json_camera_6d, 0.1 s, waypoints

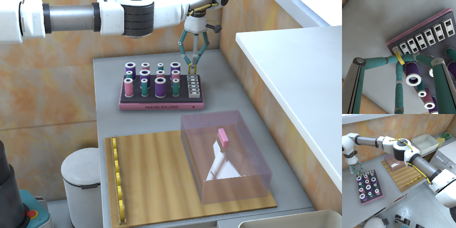R 80 -187 1572, -5 75 65, -85 31 -42, 8, tips 0 -8 199, 11 6 200, -9 6 199. Base. Camera 1678, 0 -82 -58
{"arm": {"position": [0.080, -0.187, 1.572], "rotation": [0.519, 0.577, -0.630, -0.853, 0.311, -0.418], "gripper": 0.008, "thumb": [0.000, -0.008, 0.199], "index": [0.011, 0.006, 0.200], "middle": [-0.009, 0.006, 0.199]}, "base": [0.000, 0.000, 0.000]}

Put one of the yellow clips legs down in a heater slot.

{"arm": {"position": [0.080, -0.185, 1.583], "rotation": [0.520, 0.487, -0.702, -0.853, 0.261, -0.451], "gripper": 0.000, "thumb": [0.000, -0.006, 0.198], "index": [0.003, 0.001, 0.196], "middle": [-0.006, 0.007, 0.198]}, "base": [0.000, -0.001, 0.000]}
